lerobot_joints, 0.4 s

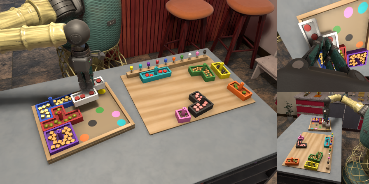R joints 132 83 59 133 -79 -95 9, 494 -400 121, 0 1 -100, 64 -77 -1, 10. Torso joints 559. Base. Camera 1127 -778 748, -49 53 -69, 73 69 2
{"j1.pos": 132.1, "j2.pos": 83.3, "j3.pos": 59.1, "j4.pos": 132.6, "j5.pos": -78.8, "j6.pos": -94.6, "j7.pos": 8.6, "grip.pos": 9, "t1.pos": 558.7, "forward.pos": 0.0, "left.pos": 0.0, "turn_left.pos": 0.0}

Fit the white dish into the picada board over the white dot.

{"j1.pos": 132.6, "j2.pos": 88.3, "j3.pos": 58.4, "j4.pos": 133.5, "j5.pos": -81.4, "j6.pos": -97.5, "j7.pos": 6.1, "grip.pos": 5, "t1.pos": 558.8, "forward.pos": 0.0, "left.pos": 0.0, "turn_left.pos": 0.0}
